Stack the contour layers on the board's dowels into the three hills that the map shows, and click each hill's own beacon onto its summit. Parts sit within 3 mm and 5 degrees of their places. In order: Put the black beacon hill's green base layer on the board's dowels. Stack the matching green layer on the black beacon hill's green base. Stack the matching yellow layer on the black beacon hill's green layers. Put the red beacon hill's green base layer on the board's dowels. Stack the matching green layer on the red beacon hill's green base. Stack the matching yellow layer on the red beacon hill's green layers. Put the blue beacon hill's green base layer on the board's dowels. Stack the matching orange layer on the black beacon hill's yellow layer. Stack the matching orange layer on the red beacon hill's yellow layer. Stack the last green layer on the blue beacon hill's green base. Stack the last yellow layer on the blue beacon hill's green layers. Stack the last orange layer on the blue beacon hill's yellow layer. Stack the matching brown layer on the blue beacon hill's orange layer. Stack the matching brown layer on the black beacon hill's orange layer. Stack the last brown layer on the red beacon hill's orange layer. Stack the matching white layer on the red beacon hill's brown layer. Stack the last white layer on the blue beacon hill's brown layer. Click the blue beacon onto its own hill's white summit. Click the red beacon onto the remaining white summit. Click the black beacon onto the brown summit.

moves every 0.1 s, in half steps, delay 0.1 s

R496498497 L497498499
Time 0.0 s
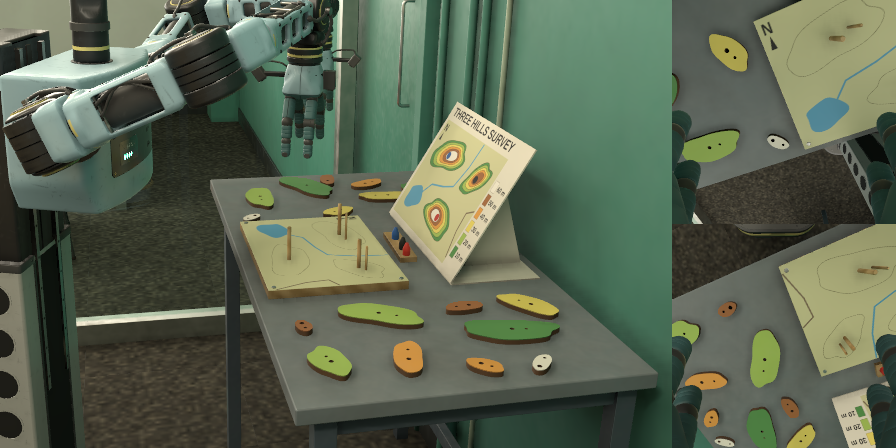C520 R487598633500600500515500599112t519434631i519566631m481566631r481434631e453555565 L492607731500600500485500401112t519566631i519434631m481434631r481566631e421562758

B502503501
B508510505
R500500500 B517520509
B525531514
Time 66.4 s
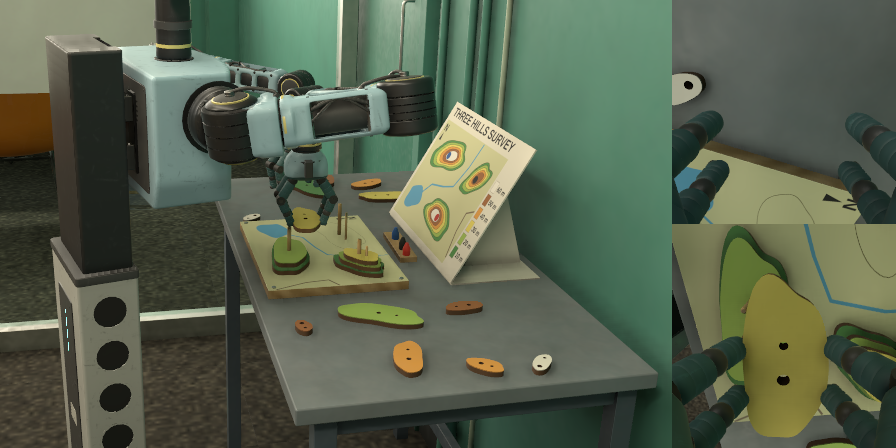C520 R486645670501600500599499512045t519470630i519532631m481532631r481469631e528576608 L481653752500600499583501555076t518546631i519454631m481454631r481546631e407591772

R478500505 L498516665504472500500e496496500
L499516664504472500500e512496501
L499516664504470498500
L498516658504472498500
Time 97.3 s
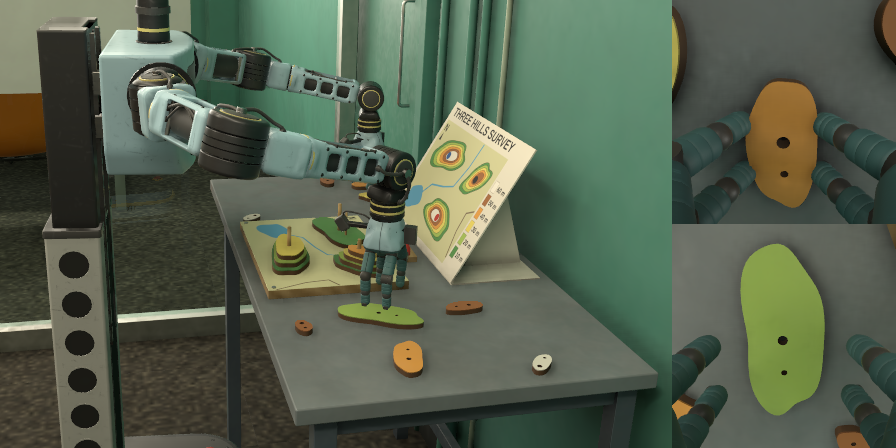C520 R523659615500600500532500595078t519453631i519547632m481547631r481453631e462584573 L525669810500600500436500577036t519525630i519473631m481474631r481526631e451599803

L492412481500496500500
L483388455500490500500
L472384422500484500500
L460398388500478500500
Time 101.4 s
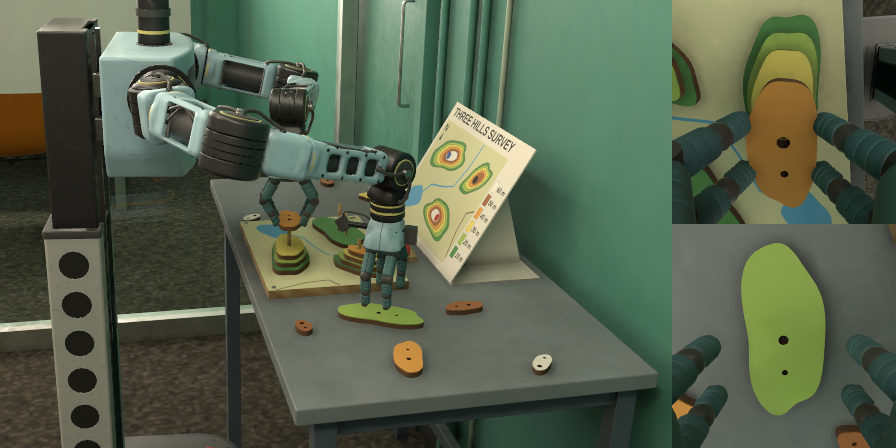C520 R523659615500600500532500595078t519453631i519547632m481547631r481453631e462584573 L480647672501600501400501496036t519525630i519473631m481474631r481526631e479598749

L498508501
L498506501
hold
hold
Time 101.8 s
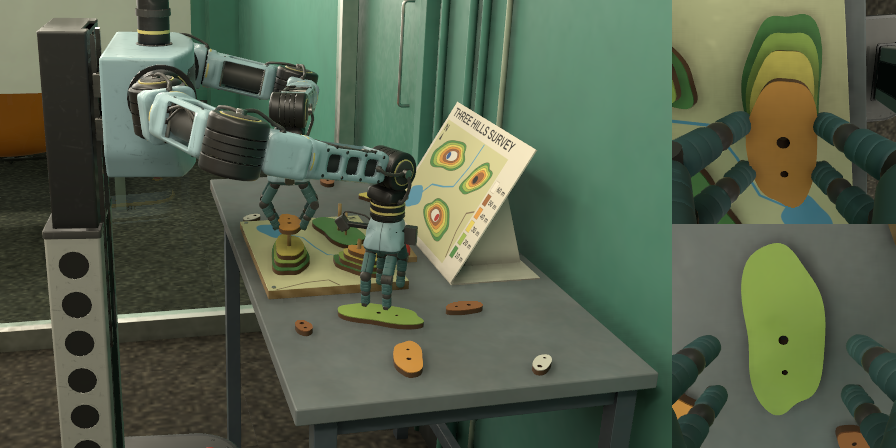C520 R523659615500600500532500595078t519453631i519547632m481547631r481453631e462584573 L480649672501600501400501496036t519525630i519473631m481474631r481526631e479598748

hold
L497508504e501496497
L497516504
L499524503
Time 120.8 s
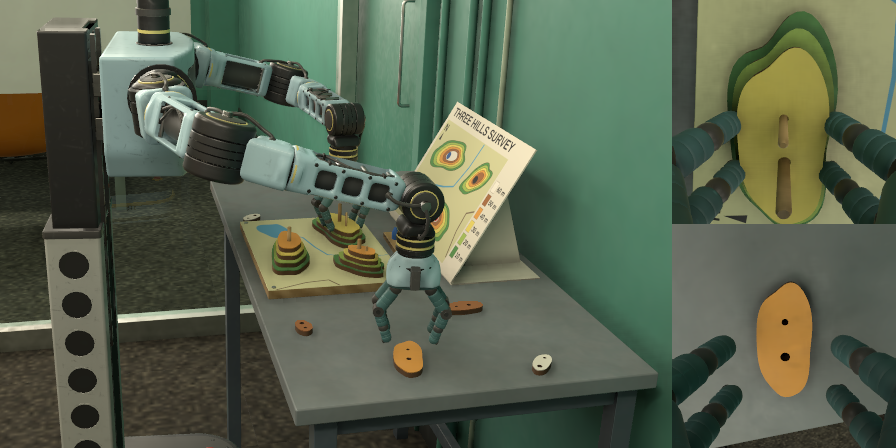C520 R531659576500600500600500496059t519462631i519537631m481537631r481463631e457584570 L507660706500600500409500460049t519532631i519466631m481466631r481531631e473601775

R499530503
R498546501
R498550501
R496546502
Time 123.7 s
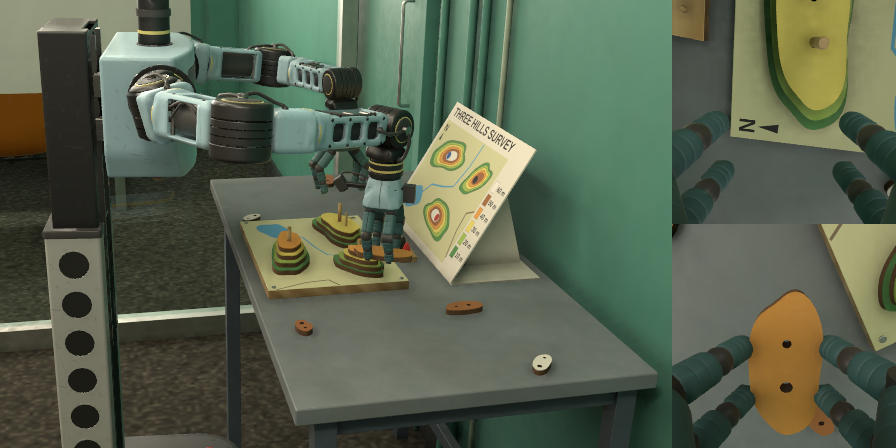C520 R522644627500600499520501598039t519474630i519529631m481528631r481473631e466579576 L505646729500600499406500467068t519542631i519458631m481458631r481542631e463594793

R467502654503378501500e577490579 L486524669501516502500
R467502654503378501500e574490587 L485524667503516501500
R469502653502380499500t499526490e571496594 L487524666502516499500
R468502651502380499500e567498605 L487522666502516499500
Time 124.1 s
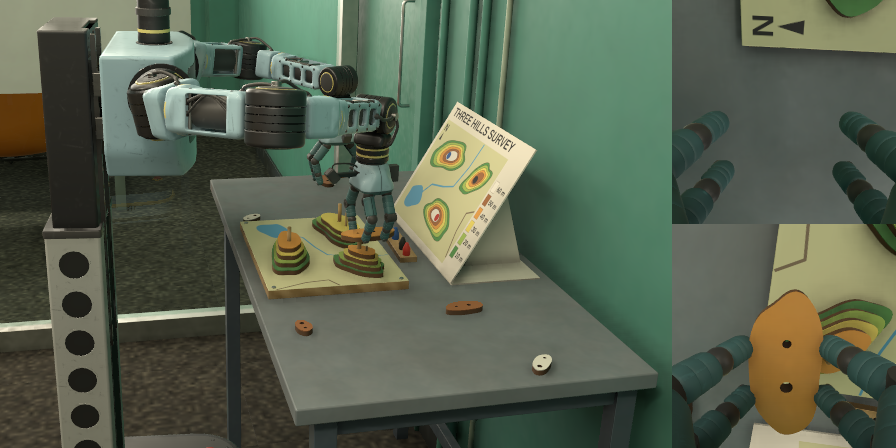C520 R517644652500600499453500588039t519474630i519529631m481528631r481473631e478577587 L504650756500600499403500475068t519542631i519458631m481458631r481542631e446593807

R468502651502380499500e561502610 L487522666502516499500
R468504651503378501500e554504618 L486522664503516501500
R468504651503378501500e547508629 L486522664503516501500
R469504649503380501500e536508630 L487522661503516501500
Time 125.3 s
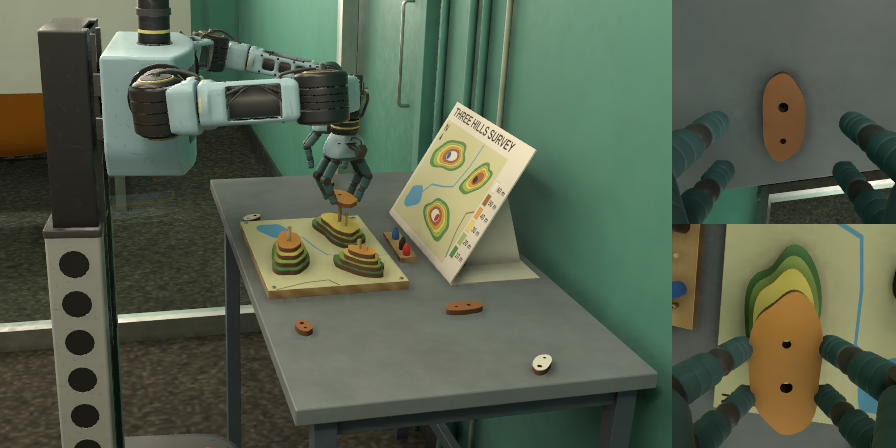C520 R507645706500600499409499459039t519474630i519529631m481528631r481473631e494579632 L500659816500600499400500495068t519542631i519458631m481458631r481542631e424590816

R497500499502500499500
hold
L500498496
L501496493
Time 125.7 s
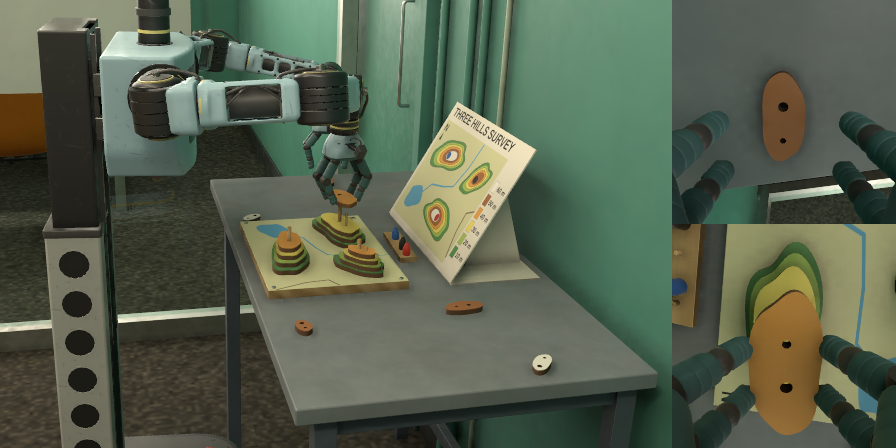C520 R507645707500600500409500458039t519474630i519529631m481528631r481473631e494579632 L500659816500600499400500495068t519542631i519458631m481458631r481542631e424590816

hold
hold
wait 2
R500500496501498502500 Lt500494500i500510500m500510500r500495500
R502502495
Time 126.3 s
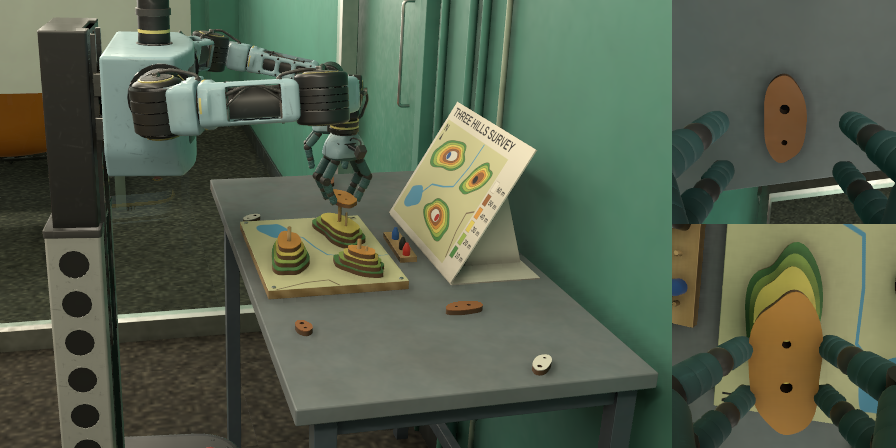C520 R507646707500600500409500458039t519474630i519529631m481528631r481473631e494579632 L500659816500600500400500495068t519542631i519458631m481458631r481542631e424590816

R502506495499498503500 Lt500494500i500505500m500505500r500495500
R500508496 Lt500495500i500504500m500504500r500495500
R499510498 Lt500496500r500495500
R499510498 Lt500499500i500502500r500498500
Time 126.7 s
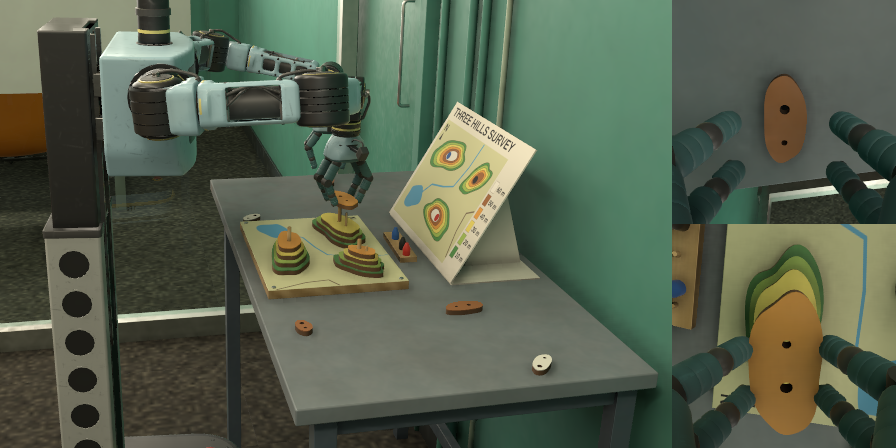C520 R507646706499600500409499458039t519474630i519529631m481528631r481473631e494579631 L500659816500600500400500495053t519535631i519466631m481466631r481537631e424590816

R499510498 Lt500494499i500511498m500511498r500490499
R498510496 Lt499500500i500501500m500501500r500499500
Lt500500501r500499500
hold
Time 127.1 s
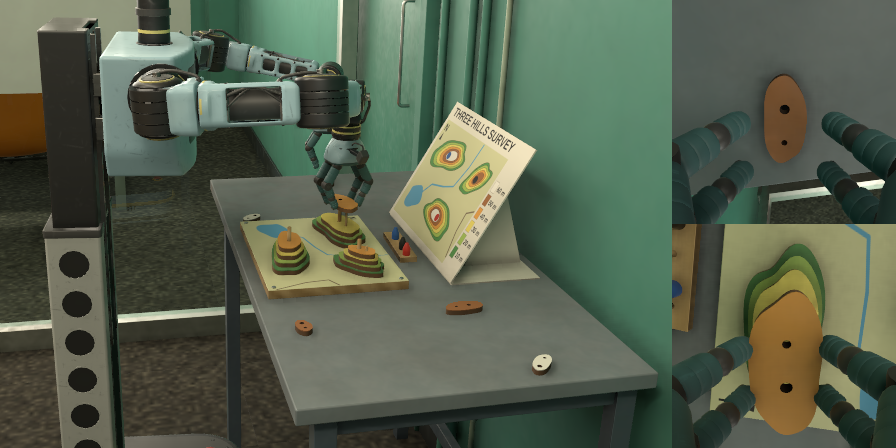C520 R507648706499600499410499457039t519474630i519529631m481528631r481473631e494580632 L500659816500600500400500495042t519531630i519472630m481472631r481530631e424590816

hold
Rt500525491i500457478m500458479r500539481
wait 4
R498500496
R499500494
hold
hold
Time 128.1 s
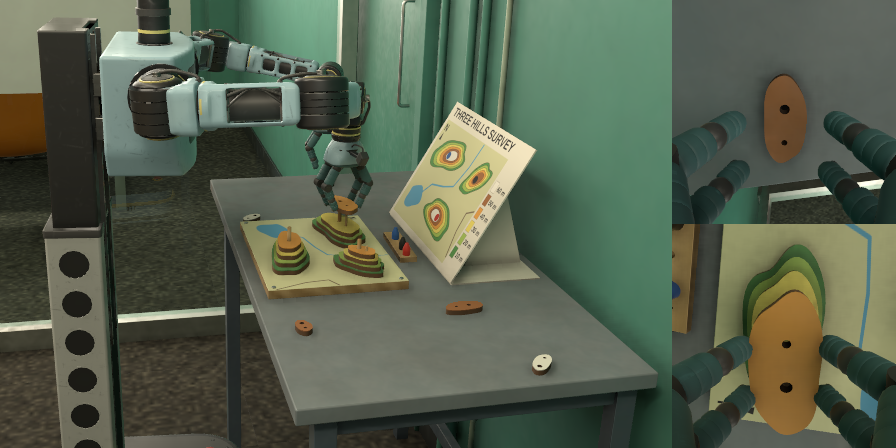C520 R507649706499600500409499458039t519474630i519529631m481528631r481473631e494581632 L500659816500600499400500495048t519532632i519469631m481468631r481532631e424590816

hold
hold
R498508496
R498516496
R498526496
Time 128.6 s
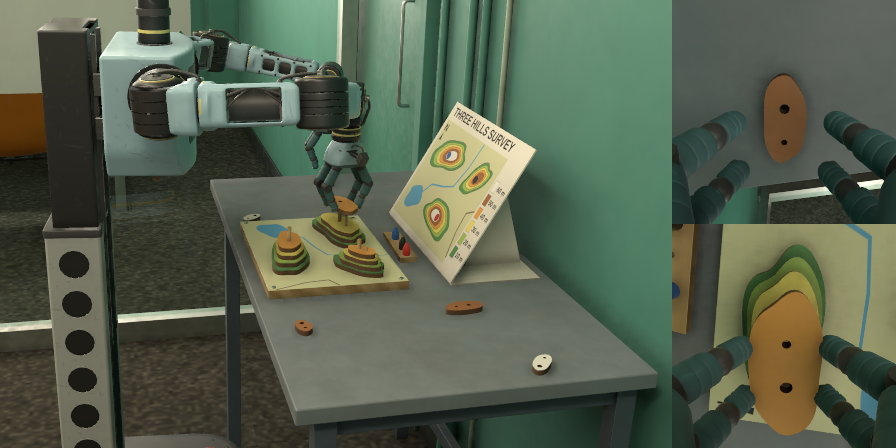C520 R507649706499600500409499458039t519474630i519529631m481528631r481473631e494581631 L500659816500600499400500495048t519532632i519469631m481468631r481532631e424590816

R498530496
R498534496
R498532496
R498528496
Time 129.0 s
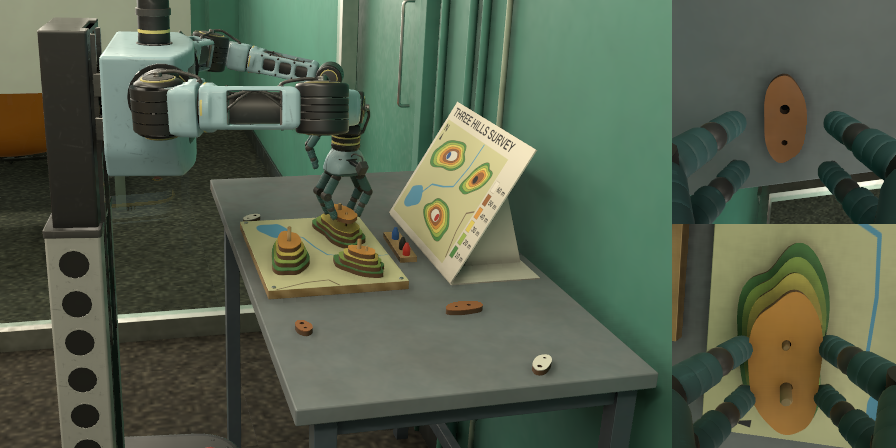C520 R507654706499600499410499457039t519474630i519529631m481528631r481473631e494583632 L500659816500600499400500495048t519532632i519469631m481468631r481532631e424590816

R498520496e502504504
hold
hold
hold
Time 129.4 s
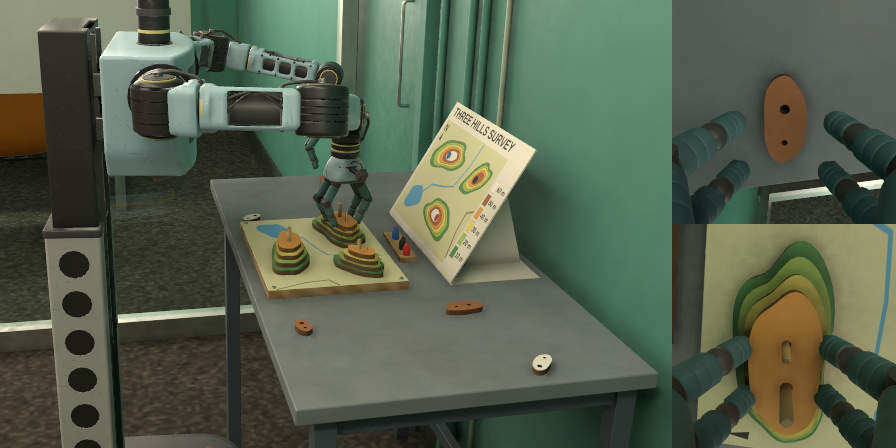C520 R507658706499600500410499457039t519474630i519529631m481528631r481473631e494584632 L500659816500600499400500495048t519532632i519469631m481468631r481532631e424590816

hold
L498514496
L498530496
L498546496
L499552498
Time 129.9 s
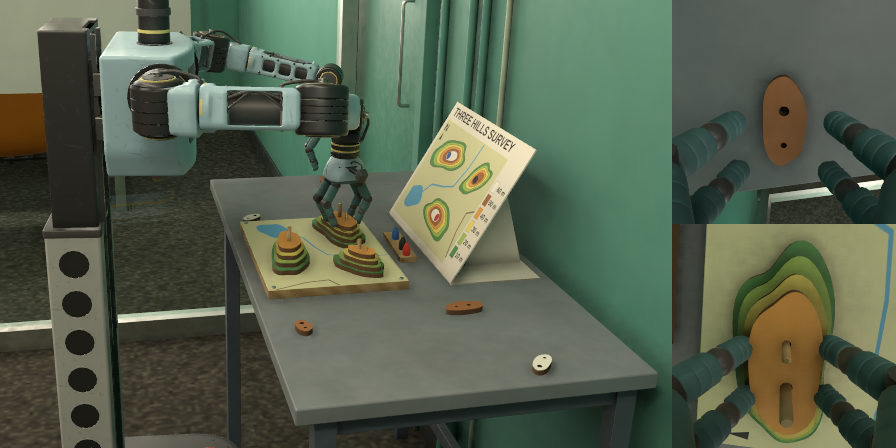C520 R507658706499600500410499457039t519474630i519529631m481528631r481473631e494584632 L500661816500600499400500495048t519532632i519469631m481468631r481532631e425590816

L499546498
L497534499
L496520497
hold
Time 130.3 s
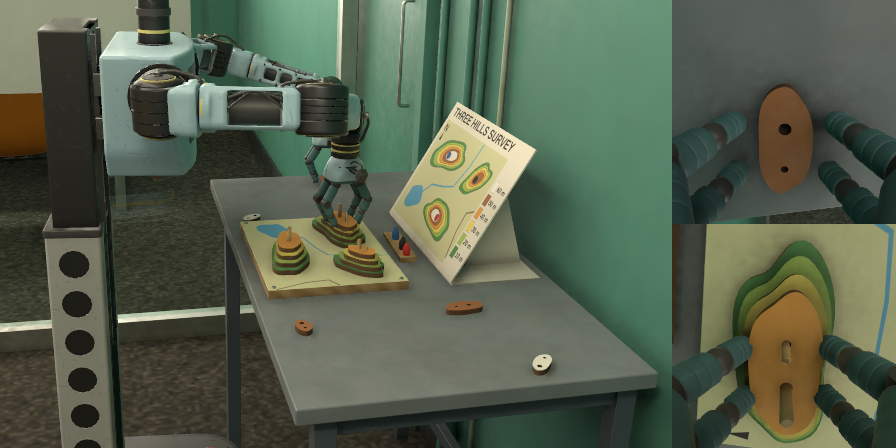C520 R507658706499600500410499457039t519474630i519529631m481528631r481473631e494584632 L500669816500600499400500495048t519532632i519469631m481468631r481532631e426592815

hold
hold
Rt500519494i500466485m500467485r500531487 Lt500494500i500506500m500506500r500494500
Rt500507499i500488497m500488497r500511498 Lt500488500i500512500m500512500r500488500
Rt500499500i500501500m500501500r500499500 Lt500488500i500512500r500488500
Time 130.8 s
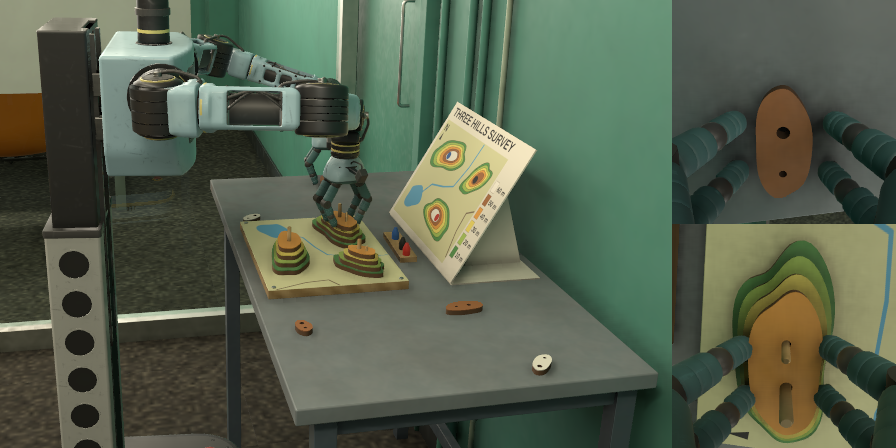C520 R507658706499600500410499457039t519474630i519529631m481528631r481473631e494584632 L500670816500600500400500495046t519532631i519469631m481468631r481531631e426593815

R501500497501500497500t500497500i500503500m500503500r500497500 L501502497t500487500i500512500m500512500r500488500
Rt500496500i500505500m500505500r500496500 L501492497t500495498i500507498m500507498r500493498
R499496498t500492500i500508500m500508500r500492500 L501478497t500485494i500523490m500524491r500478491
R499486498 L501446497t500476488i500537479m500538480r500464480
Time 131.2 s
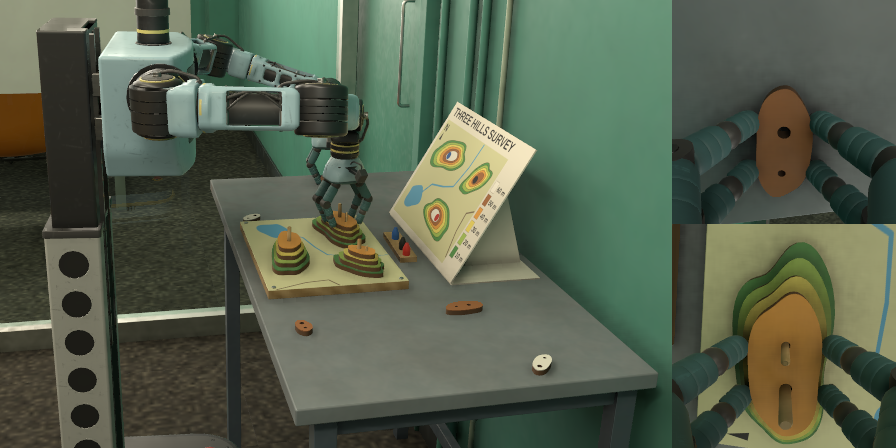C520 R507658706500600500410500457046t519470631i519532631m481531631r481469631e494584632 L500669816500600500400500495030t519523632i519477632m481475632r481523632e426593815

R496470497i500503500m500504500r500495500 L499412494500502500500t500473487i500541475m500541476r500460476
R496444497r500498500 L497388477500514500500r500461477
R496422497 L500382453501532502500
R498428496 L502398415501560502500
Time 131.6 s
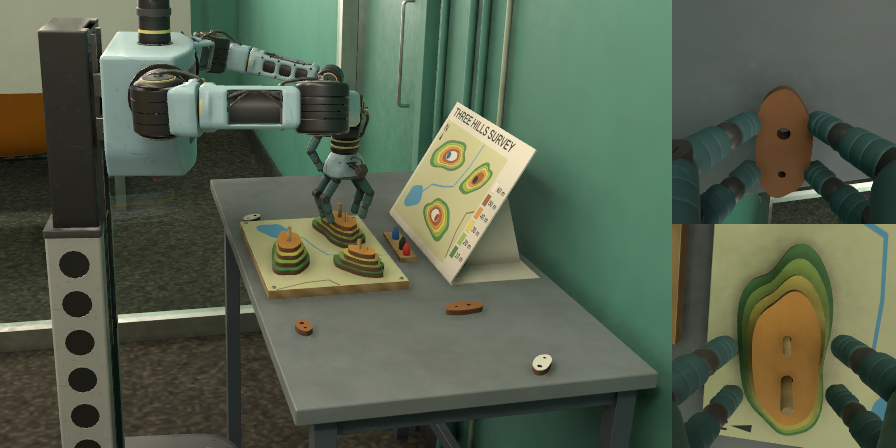C520 R507654706500600500409500458058t519463631i519537631m481537631r481463631e494582631 L500658815500600499400500497027t519521630i519478631m481477631r481521631e424590816

R497446490498506501500 L506422381501584502500e526484497
R495472473498522501500 L510452354500604500500e543494491
R491486450500542500500e496484454 L510476340500614500500
R485496417500570500500e492484425 L508492332500618500500
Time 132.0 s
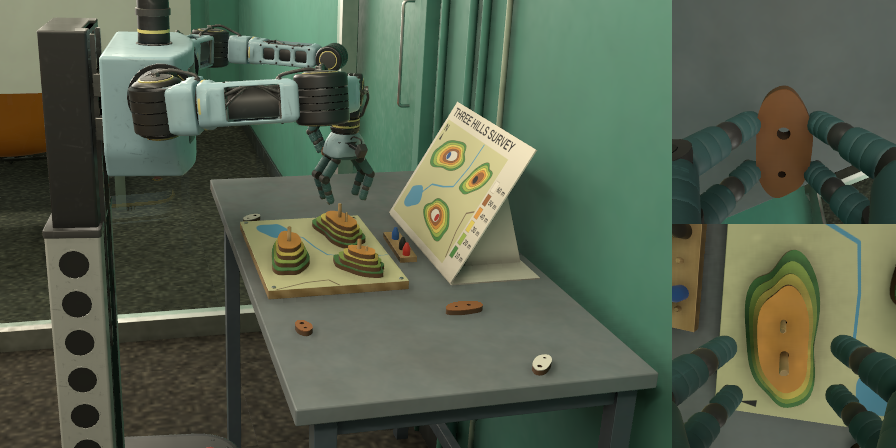C520 R507644704500600500408500461058t519463631i519537631m481537631r481463631e494578630 L501644799500600500407500536027t519521630i519478631m481477631r481521631e426588816

R481498392500592500500e484484398 L508498328499620503500
R477500372501608502500e473488383 L508500328499620503500
R475500364501616502500 L508502330498620501500
R474500362499620503500 L508504332498620501500
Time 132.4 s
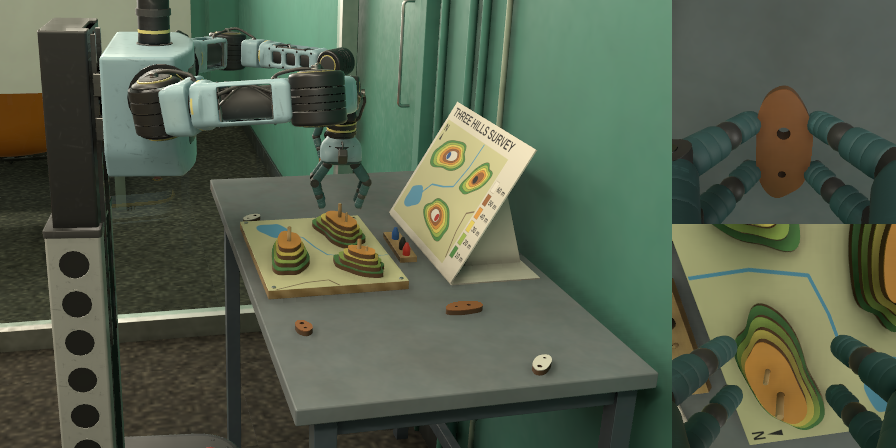C520 R505644690501600500400501505058t519463631i519537631m481537631r481463631e492576615 L503644772500600501449499586027t519521630i519478631m481477631r481521631e438589812

R474500362499622503500 L508504332497620499500
R474500362499622503500e428502379 L508504332499620498500
R473500360499622503500 L508502332499618498500
R473504360499620503500 L508502332499618498500
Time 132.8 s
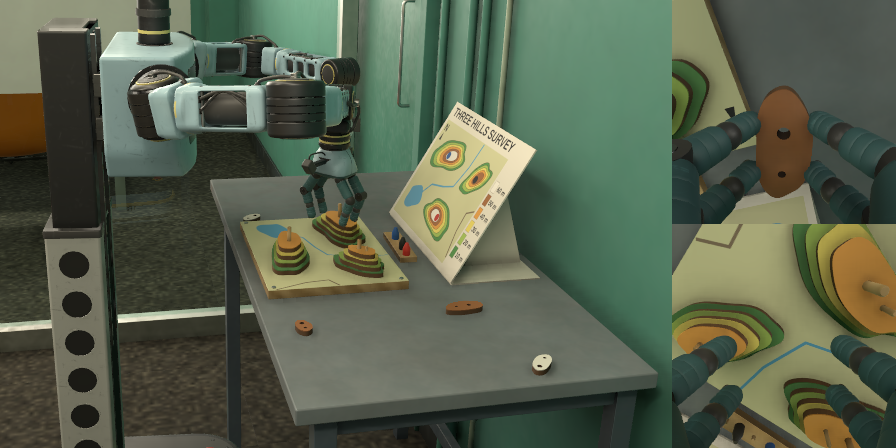C520 R501644667500600501425500566058t519463631i519537631m481537631r481463631e482576594 L505645745500600500515500599027t519521630i519478631m481477631r481521631e454592802

R473512360498620501500 L510502336500616500500e591502390
R474522362496622502500 L507504349498608501500e577498390
R474532362496622502500 L506502367497596499500
R474538362499622503500 L504502405497570499500
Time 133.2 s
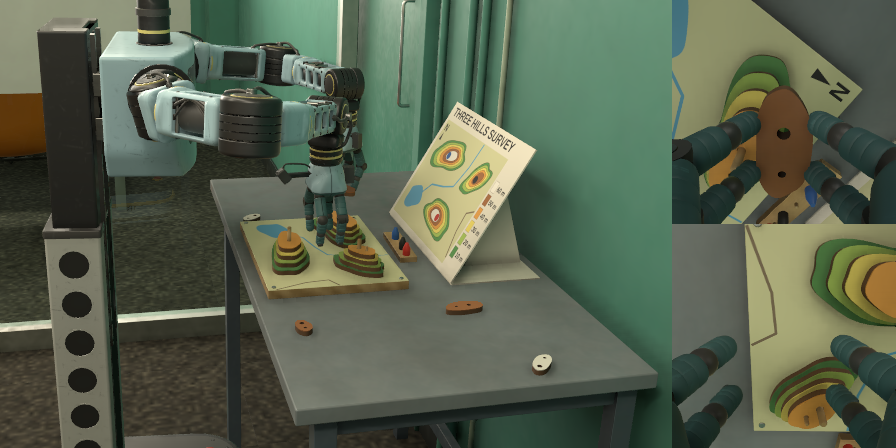C520 R497645645501600501483499599058t519463631i519537631m481537631r481463631e465579575 L506645718499600501572500569027t519521630i519478631m481477631r481521631e470592785

R472542363499620503500 L502500440499544498500
R472542363498622501500 L501500472499522498500t499475489
R474542367496620502500
R476542375496612502500e387528484
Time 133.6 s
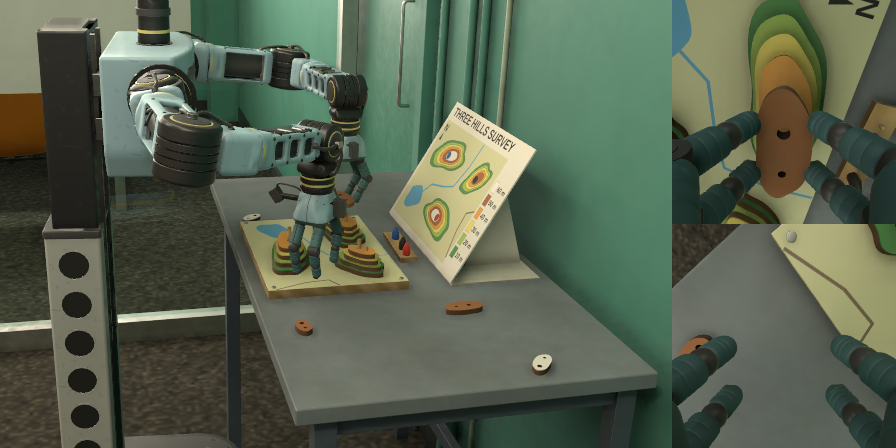C520 R493651623500600502549499587058t519463631i519537631m481537631r481463631e443585565 L507645705499600501590500543027t519521630i519478631m481477631r481521631e475592774

R477538390498598501500
R482528419497572499500
R489518449497546499500
R493508474
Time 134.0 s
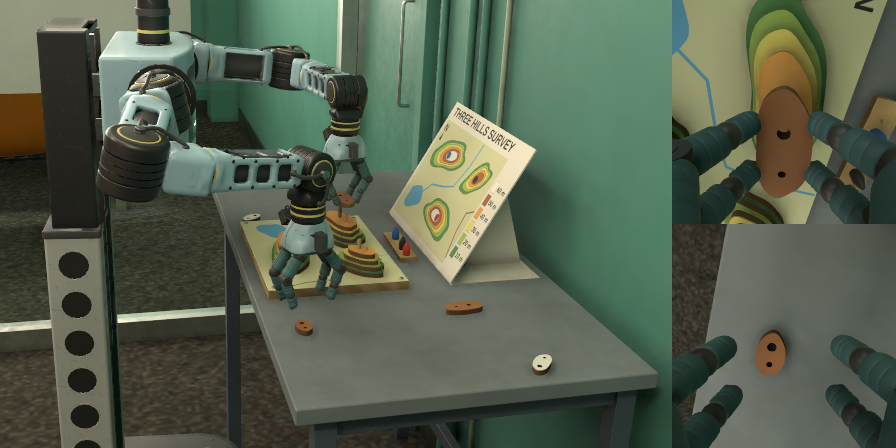C520 R490658604500600501588499547058t519463631i519537631m481537631r481463631e426589563 L507646705500600500591500542027t519521630i519478631m481477631r481521631e475592774

hold
hold
hold
hold
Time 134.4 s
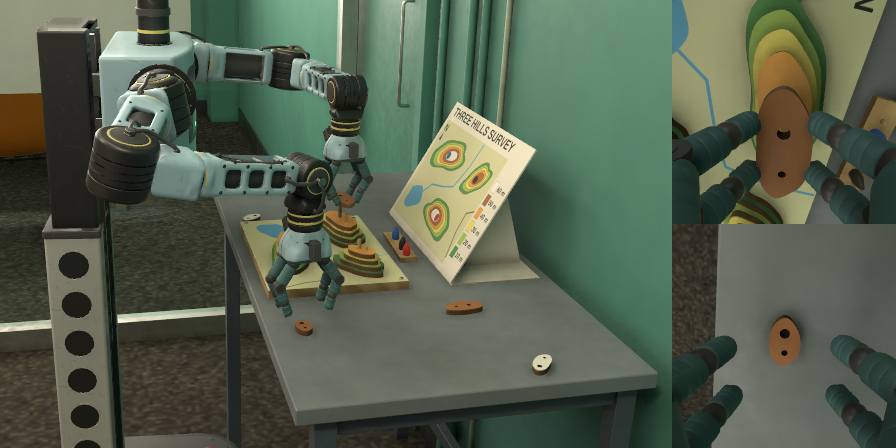C520 R489659601500600500592500539058t519463631i519537631m481537631r481463631e424589563 L507646705500600500591500542027t519521630i519478631m481477631r481521631e475592774

hold
hold
R498498505 L497500506
hold
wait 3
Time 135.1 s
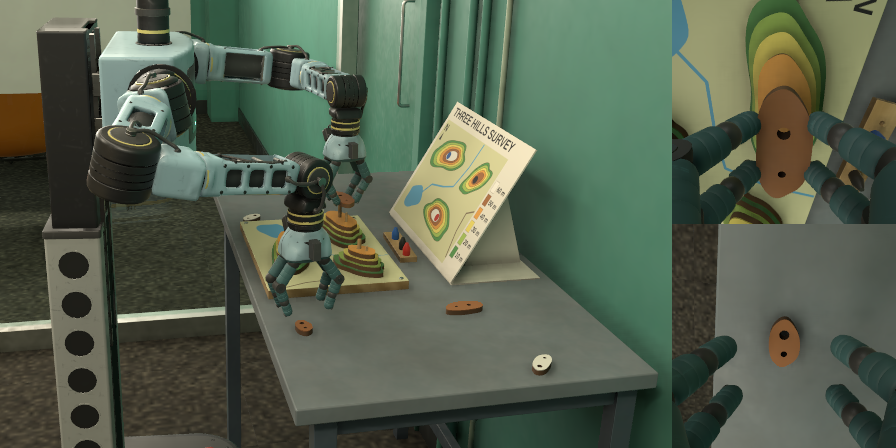C520 R489659601500600500592500539058t519463631i519537631m481537631r481463631e424589563 L507646705500600500591500542027t519521630i519478631m481477631r481521631e475592775

Rt500506500i500494500m500494500r500506500 L498500501498496501500
Rt500512500i500488500m500488500r500512500 L499502503498492501500
Rt500512500i500488500m500488500r500512500 L499506503496492502500
Rt500506499i500489498m500489498r500511498 L499508503
Rt500503500i500496500m500496500r500504500 L498510501
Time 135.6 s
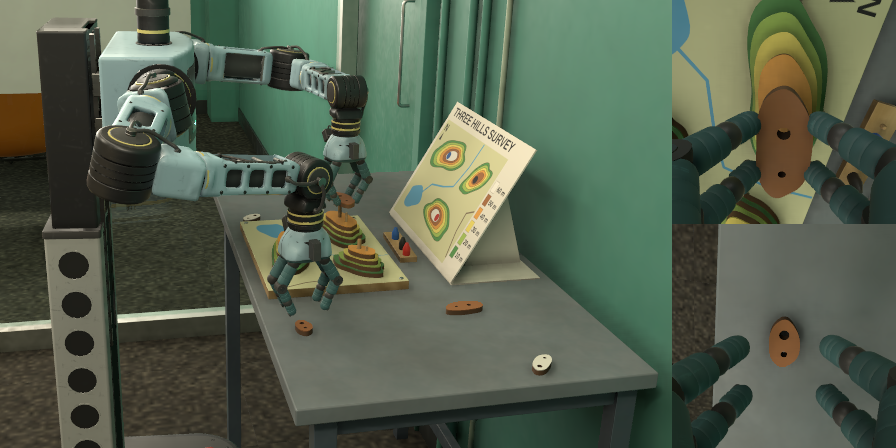C520 R489659601500600500592500539039t519473631i519528631m481528631r481472631e424589563 L507646705499600500590501544027t519521630i519478631m481477631r481521631e475593775

Rt500508498i500488497m500488497r500512497 L496510502
Rt500516495i500476491m500477491r500524491 L496510502
Rt500499501i500502501m500502501r500498501 L496510502
hold
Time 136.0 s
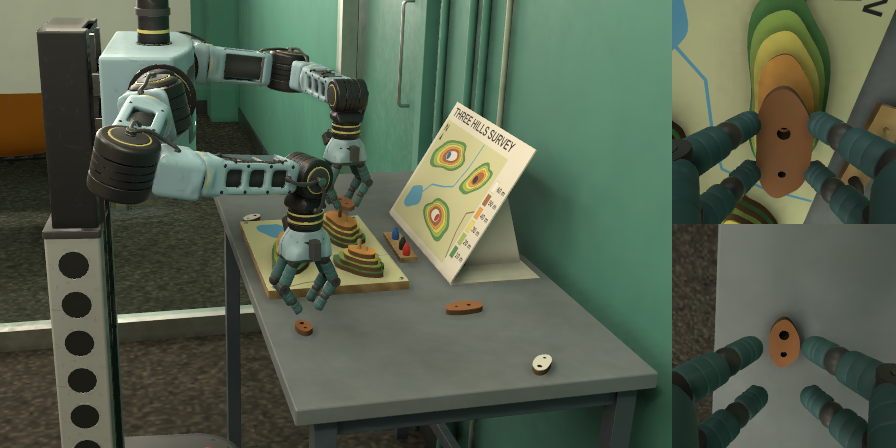C520 R489659601500600500592500539016t519483629i519515628m481515628r481485628e424589563 L507648705499600499589502545027t519521630i519478631m481477631r481521631e474594775

hold
hold
hold
hold
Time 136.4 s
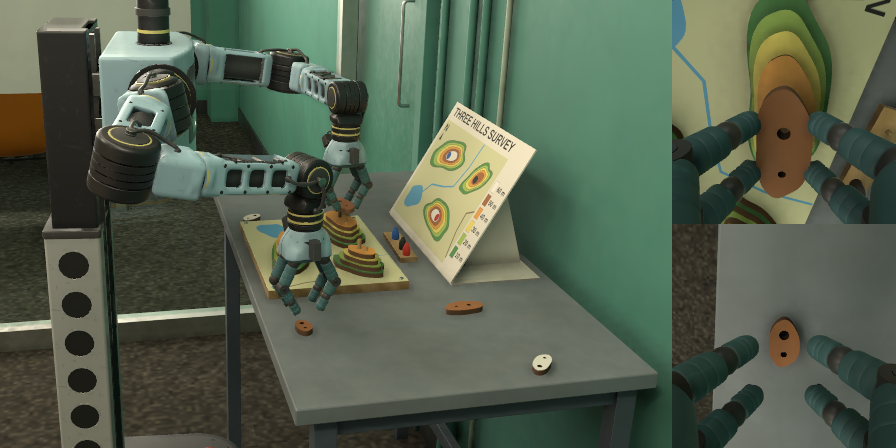C520 R489659601500600500592500539031t519476631i519523631m481523631r481477631e424589563 L507649705499600499589502545027t519521630i519479631m481477631r481521631e474594775

L499508503
L499516503t499476490i501541475m501541476r501461476
L498526501
L498530501
L498526501
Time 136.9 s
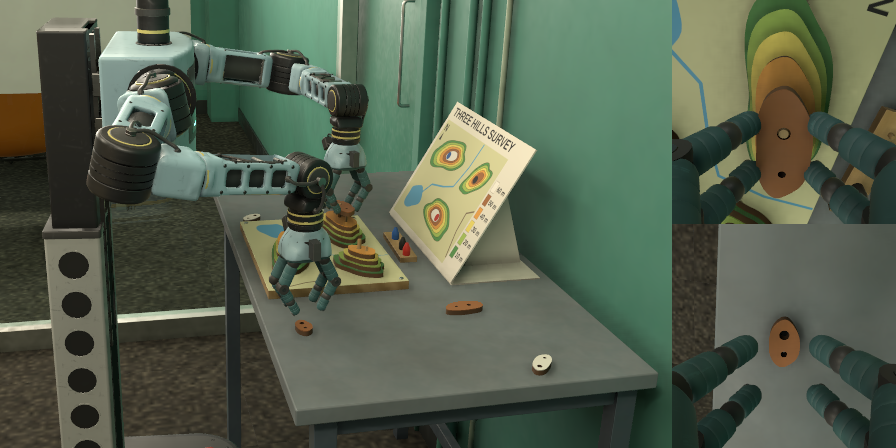C520 R489659601500600500592500539031t519476631i519524631m481523631r481476631e424589563 L507651706499600499589502545027t519521630i519479631m481477631r481521631e474595775

L496520502
L498512501
hold
hold
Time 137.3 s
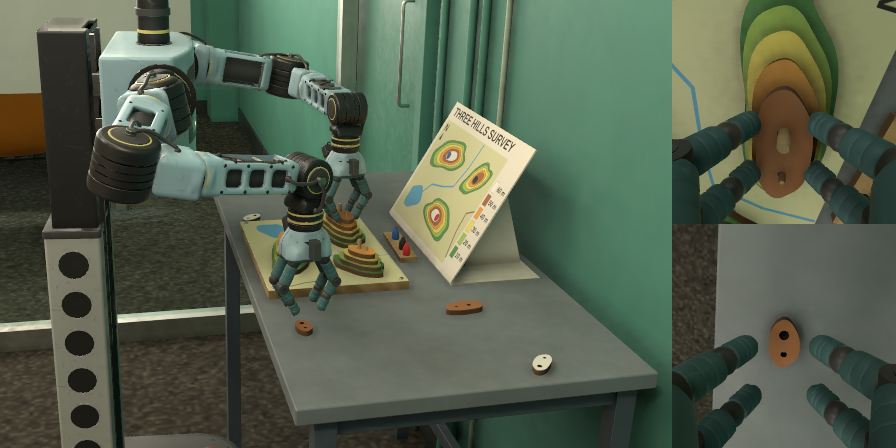C520 R489659601500600500592500539031t519476631i519524631m481523631r481476631e424589563 L507655705499600499589502545027t519521630i519479631m481477631r481521631e474597775

hold
R497514504500498500500
R497532504500496500500
R497548504
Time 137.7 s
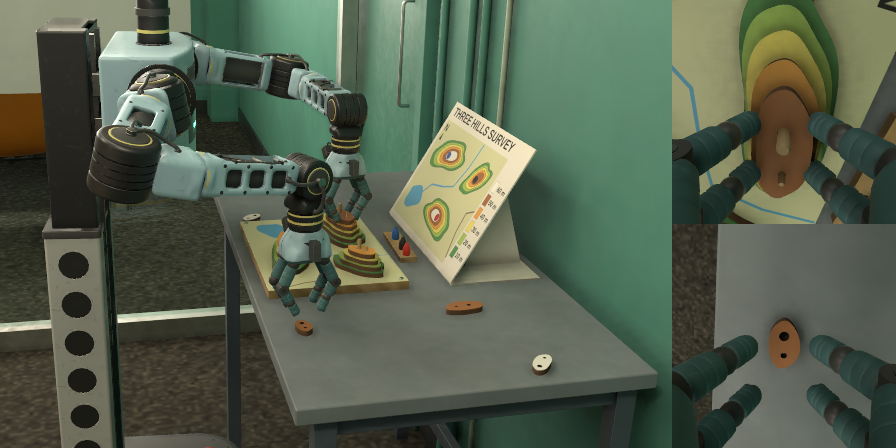C520 R489660601500600500592500539031t519476631i519524631m481523631r481476631e424589563 L507655705499600499589501545027t519521630i519479631m481477631r481521631e474597775

R496552502500496500500
R498546501
R498536501
R498520501
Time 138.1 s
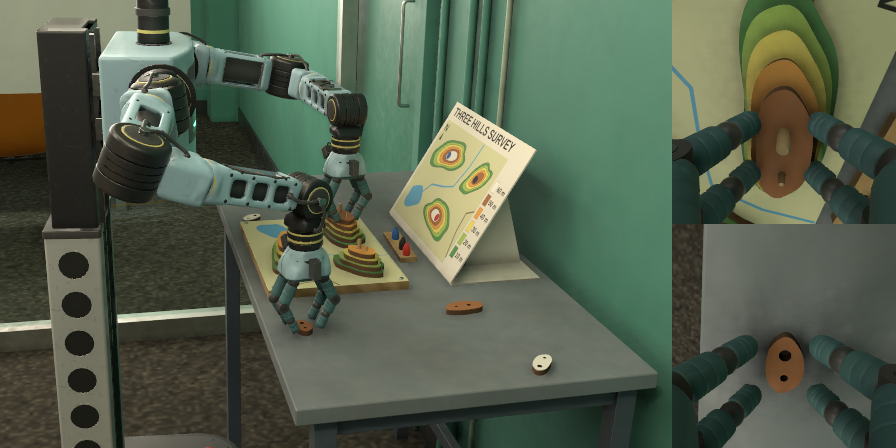C520 R489668602500600500591500541031t519476631i519524631m481523631r481476631e427589563 L507655705499600499589501545027t519521630i519479631m481477631r481521631e474597775

hold
hold
Rm500501500
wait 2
Rt500512500i500488500m500488500r500512500 Lt500487496i500523490m500523491r500478491
Rt500505499i500492498m500492498r500508498 Lt500501500i500501500m500499500r500499500
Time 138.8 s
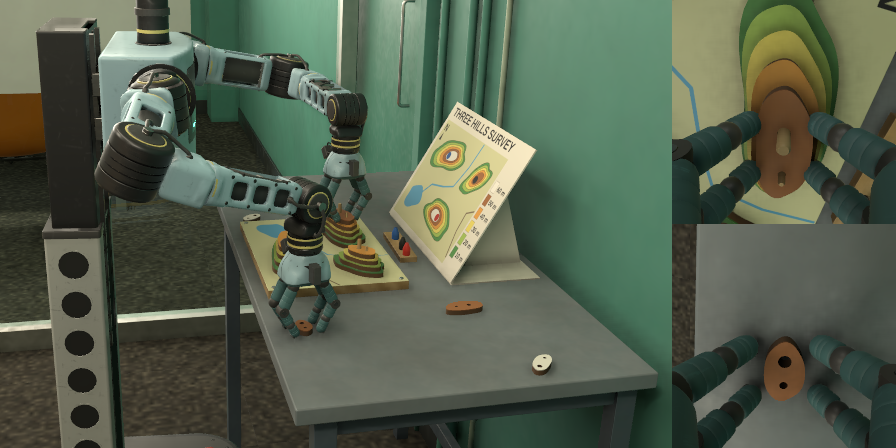C520 R489669602500600500591500541031t519476631i519524631m481524631r481476631e428589563 L507655705499600499589501545027t519522630i519479631m481477631r481521631e474597775

Rt500511496i500482494m500483494r500518494 L498500501502500499500t500502500i500498500m500498500r500502500
R498502501t500515494i500476490m500477490r500524490 Lt500504500i500496500m500496500r500504500
R498490501i500480491 L498498501t500507500i500492500m500494500r500508500
R498474501i500482492m500482492r500518492 L496496502502500499500t500508501i500491500m500494500r500508500
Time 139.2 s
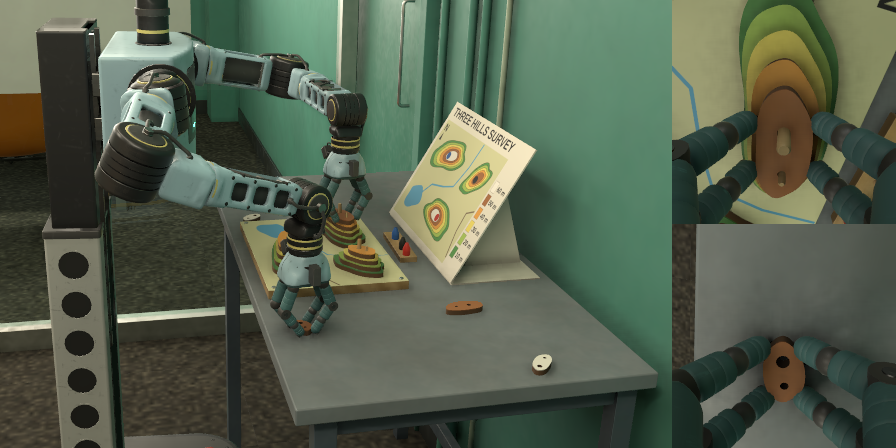C520 R489670602500600500591500541012t519485629i519513629m481513629r481487629e428589563 L507655705499600499589501545033t519525630i519476631m481474631r481524631e474597774

R499442503m500482492r500518492 L496486502t500504501i500495500m500496500r500505500
R500412504t499512495i500481492 L496472502t500501500m500499500
R501392511500498500500e488508502 L497442504
R506390524500494500500 L497416506
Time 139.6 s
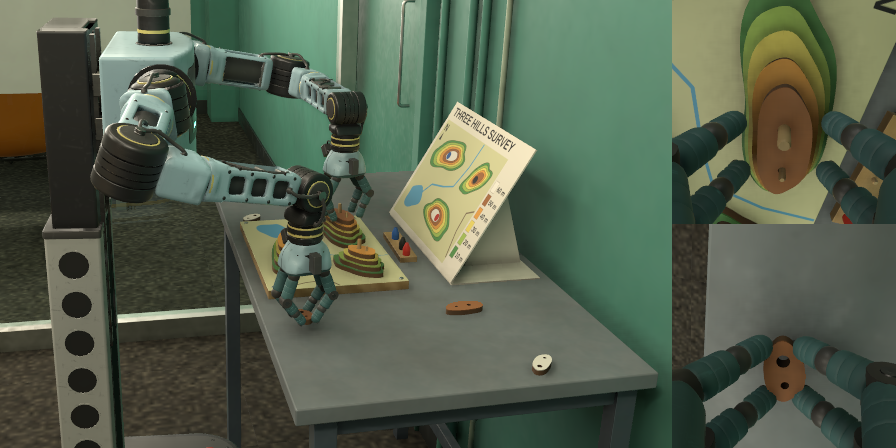C520 R489663602500600500591500541011t520486630i519513630m481513629r481487629e425589563 L507654705500600500589500545046t519531631i519469631m481469631r481530631e474596774

R521412552498486501500 L490408524499498498500e496454522
R536440585498478501500 L482418546500496500500
R552468618498470501500 L470446584500492500500
R561484640500466500500 L460472617500488500500
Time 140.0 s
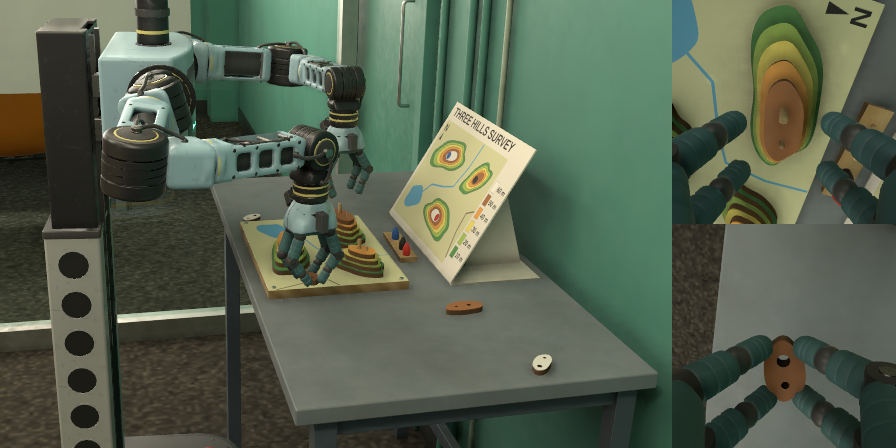C520 R492648608500600500589500546011t519486630i519513630m481513629r481488629e431588563 L506640708500600500589500546046t519531631i519469631m481469631r481530631e474590778

R564496649500462500500 L449490641501486502500
R564502654503462501500 L444496653501484502500
R563506655502462499500e653462595 L439498657501484502500
R564506654504462498500e640472609 L439500657501484502500e368492605
